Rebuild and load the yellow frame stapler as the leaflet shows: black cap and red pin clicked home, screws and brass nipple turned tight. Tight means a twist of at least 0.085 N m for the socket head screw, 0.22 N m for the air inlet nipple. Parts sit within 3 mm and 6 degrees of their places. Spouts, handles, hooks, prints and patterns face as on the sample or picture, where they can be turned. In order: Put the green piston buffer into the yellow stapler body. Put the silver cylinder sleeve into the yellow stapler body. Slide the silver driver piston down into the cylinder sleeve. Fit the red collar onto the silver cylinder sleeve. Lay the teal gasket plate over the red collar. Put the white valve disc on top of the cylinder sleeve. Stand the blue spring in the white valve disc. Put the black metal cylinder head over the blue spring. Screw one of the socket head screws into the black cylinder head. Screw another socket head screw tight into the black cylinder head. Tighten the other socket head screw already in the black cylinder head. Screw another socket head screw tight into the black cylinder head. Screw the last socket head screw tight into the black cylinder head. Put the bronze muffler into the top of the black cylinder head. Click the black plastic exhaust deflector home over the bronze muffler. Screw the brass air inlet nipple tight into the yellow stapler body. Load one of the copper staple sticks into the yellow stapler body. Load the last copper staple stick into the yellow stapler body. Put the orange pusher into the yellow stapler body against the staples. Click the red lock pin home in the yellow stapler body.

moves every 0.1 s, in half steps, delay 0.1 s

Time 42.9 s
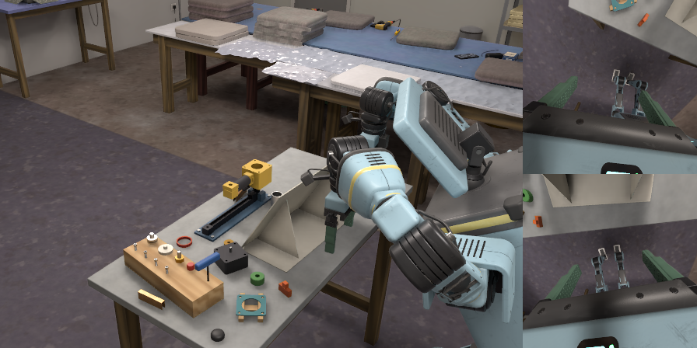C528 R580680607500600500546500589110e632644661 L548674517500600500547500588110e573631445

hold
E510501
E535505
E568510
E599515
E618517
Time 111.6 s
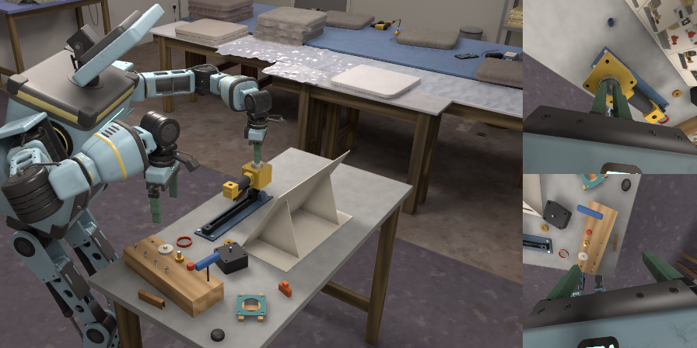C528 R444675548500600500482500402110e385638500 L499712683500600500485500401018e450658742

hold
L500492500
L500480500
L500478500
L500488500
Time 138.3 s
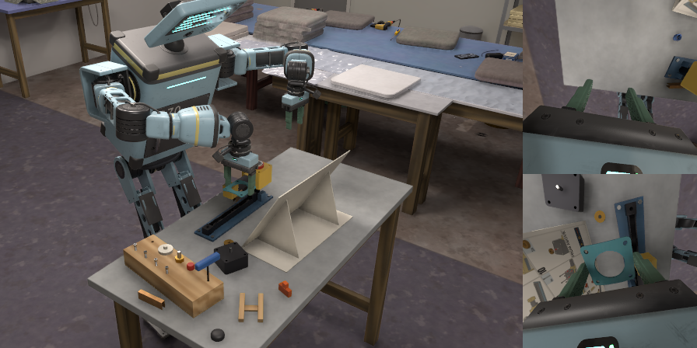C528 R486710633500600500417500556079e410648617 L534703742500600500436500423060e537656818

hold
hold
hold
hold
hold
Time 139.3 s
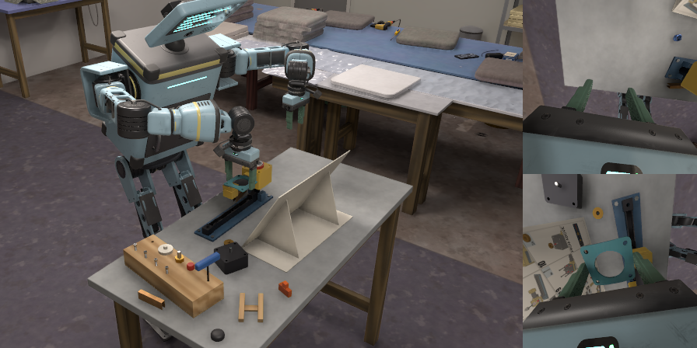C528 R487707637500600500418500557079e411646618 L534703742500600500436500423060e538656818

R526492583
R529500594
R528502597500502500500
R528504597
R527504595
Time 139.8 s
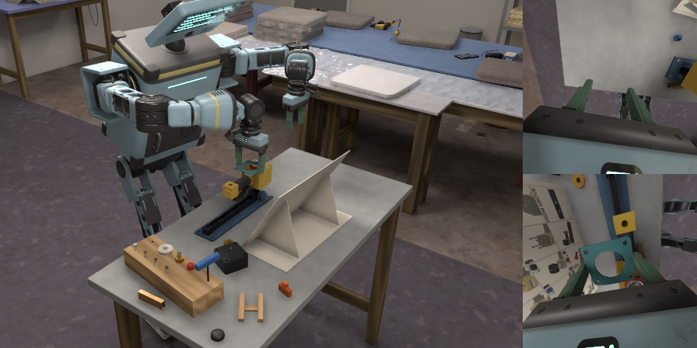C528 R494705660500600500418500557079e423645626 L534703742500600500436500423060e538656818

R527508588500500500500
R524512577e547498545
R518518559
R511520542500500500500
R506522521
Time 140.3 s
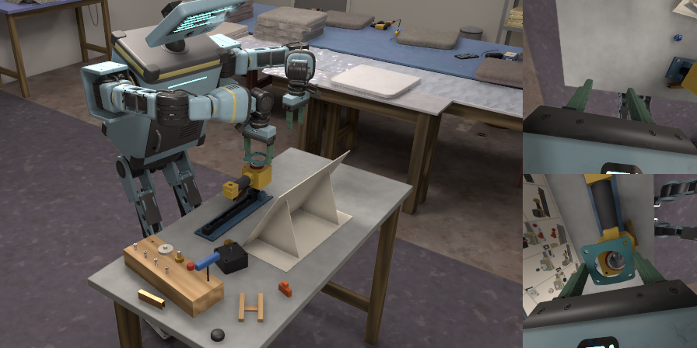C528 R500709681500600500418500558079e436645637 L534704742500600500436500423060e538656818

R502520506
R500512500
hold
hold
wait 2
R495502506
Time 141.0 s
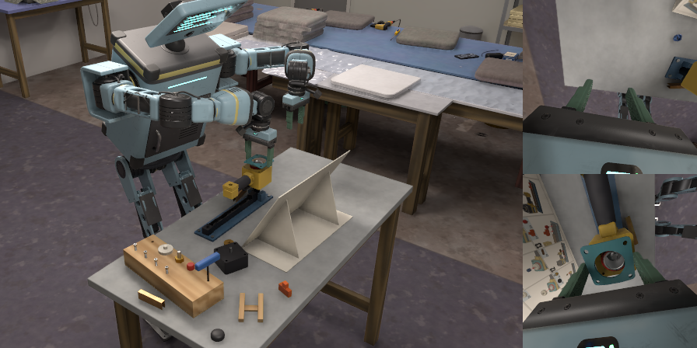C528 R500712683499600500418500557079e438647639 L534703742500600500436500423060e538656818

R490506513500498500500
R492510509
R496512501
R499516498
R500518500
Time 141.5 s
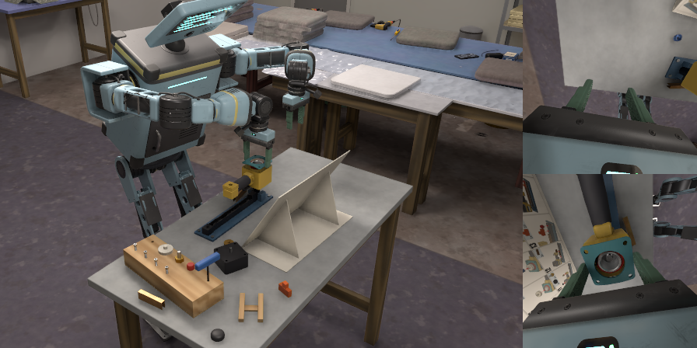C528 R499714684500600500418500557079e437648638 L534703742500600500436500423060e538656818

R501512502
hold
R500502500
hold
hold
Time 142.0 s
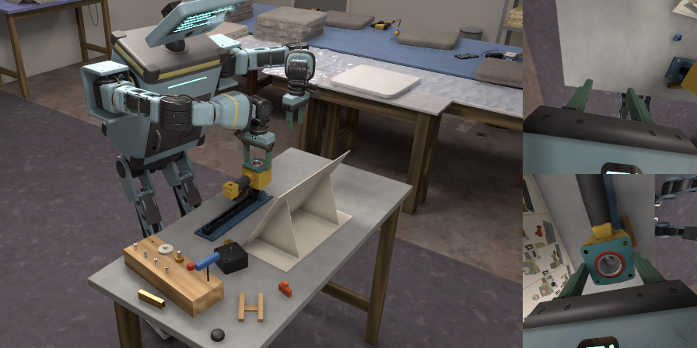C528 R499716684500600500418500557079e438650639 L534703742500600500436500423060e538656818

R500500500500500500511
hold
hold
hold
R500494500
R500484500
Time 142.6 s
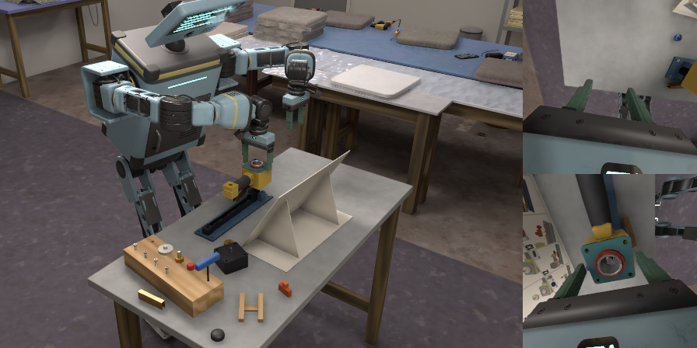C528 R499716684500600500418500557090e438650639 L534703742500600500436500423060e538656818

R498474497
R493468490
R482472476
R469480456
R456492436
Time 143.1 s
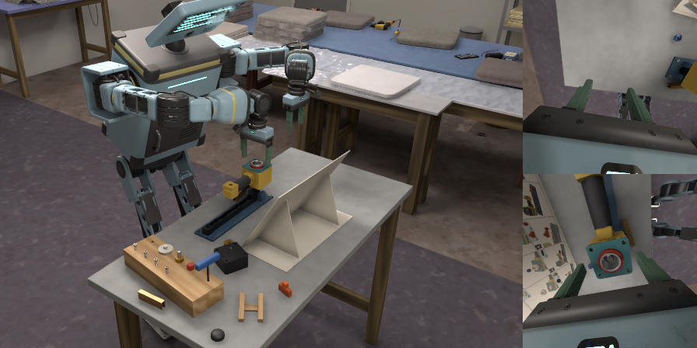C528 R497710682500600500418500557090e435646636 L534703742500600500436500423060e538656818

R447502420500502500500
R442510414
R439514413500502500500
R440514415
R440512415e419500459
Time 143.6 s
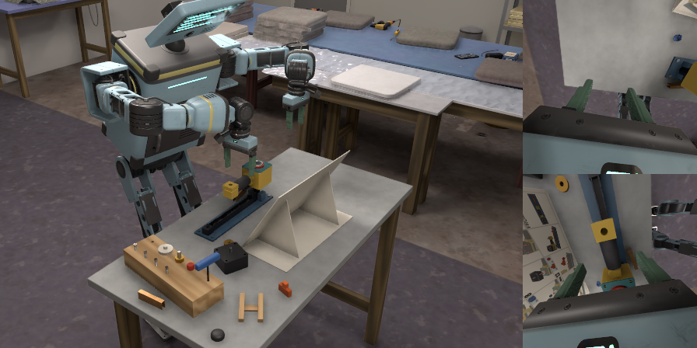C528 R483710661500600500418500558090e417646621 L534703742500600500436500423060e538656818

R439512413e418500465
R439512413501502502500e416506469
R439514413e418508475
R441512412500502500500
R440512415
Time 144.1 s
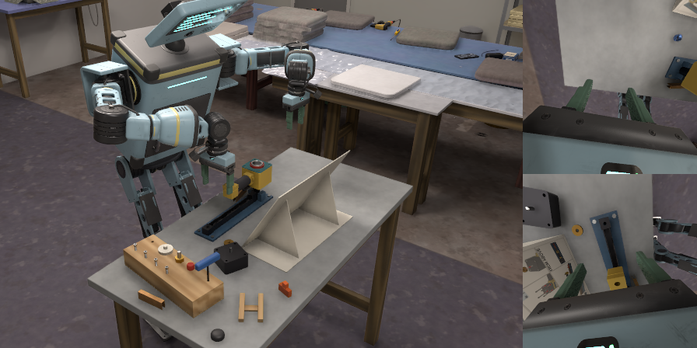C528 R467714637500600500419500559090e394648612 L534704742500600500436500423060e538656818

R440514415498502501500
R442512414
R441510412
R439510413500502500500e437502500
R439512413e444502502
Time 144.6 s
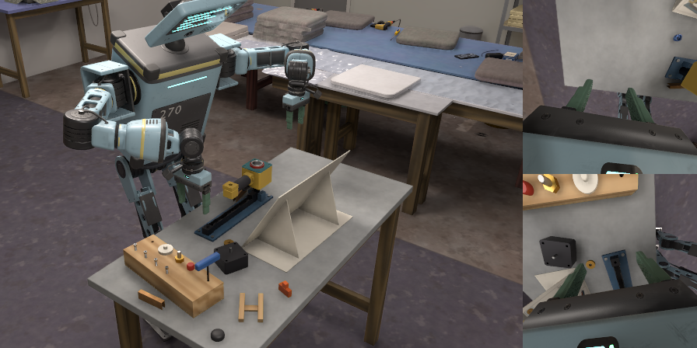C528 R451717613500600500420500560090e374651609 L534704742500600500436500423060e538655818

R443514418e452506504
R446516423e462508503
R454518432500502500500
R464520449
R479522469
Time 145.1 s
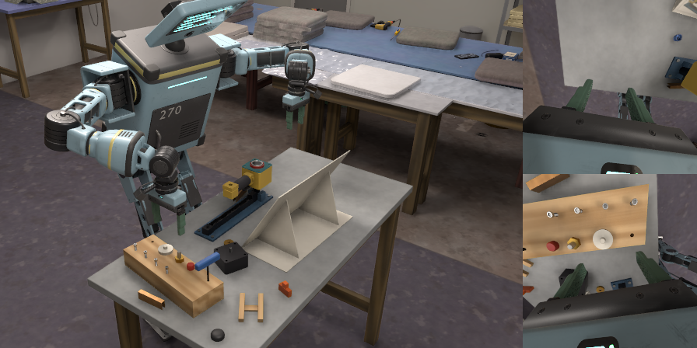C528 R436721591500600500421500561090e361652610 L534704742500600500436500423060e538656818

R491522484
R498516494
R500508500
hold
hold
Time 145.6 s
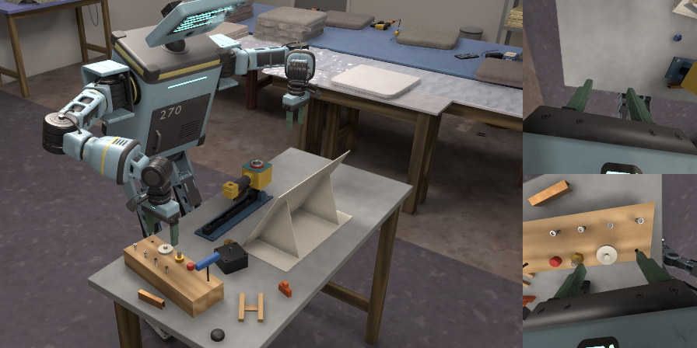C528 R433726587500600500421500561090e360654610 L534703742500600500436500423060e538656818

hold
hold
R500500500500500500466
hold
hold
hold
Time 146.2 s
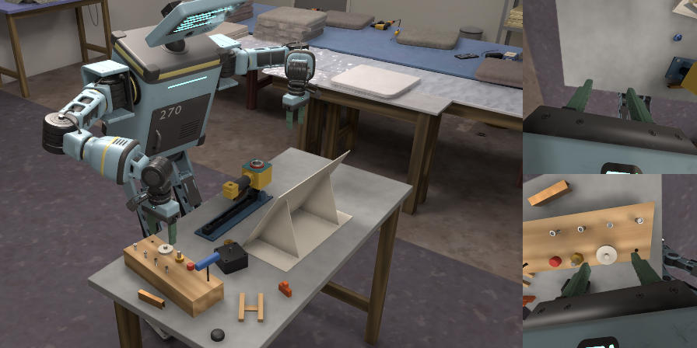C528 R433726587500600500421500561066e360654610 L534703742500600500436500423060e538656818

hold
hold
R504508499
R509522496
R509534496
R505538496
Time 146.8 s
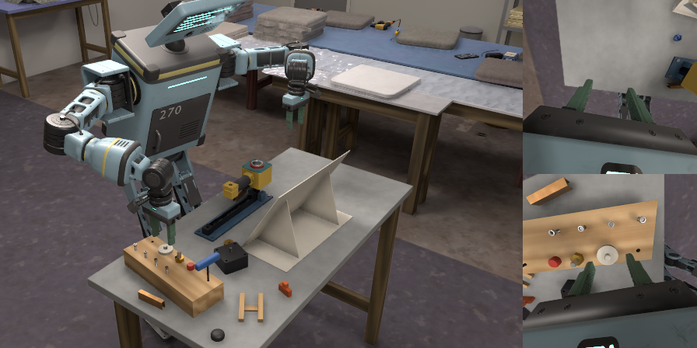C528 R434728586500600500421500561056e362655610 L534703742500600500436500423060e538656818

R502532499
R500522500
R498512501
hold
R500500500
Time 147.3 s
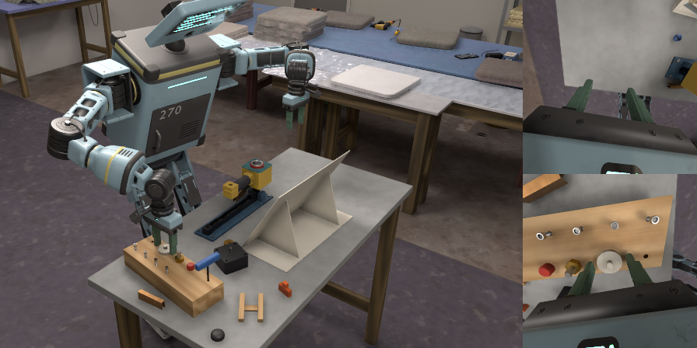C528 R434735586500600500421500561056e363658610 L534703742500600500436500423060e538656818

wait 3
R500500500498500501484
hold
R500500500500500500500
hold
R500492500
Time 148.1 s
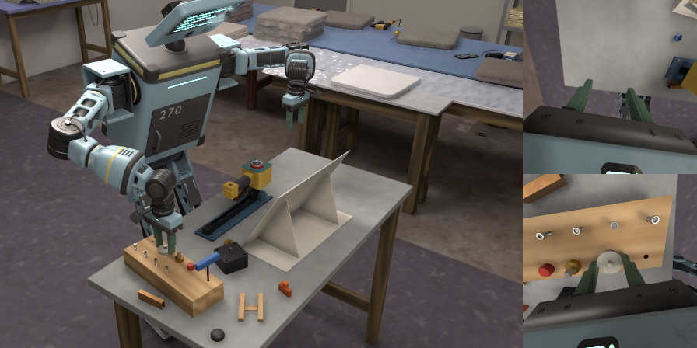C528 R434735586500600499421500561043e364658610 L534703742500600500436500423060e538656818

R500476500500500500496
R502462503
R507460510
R518462527e509480498
R535464549e516478498
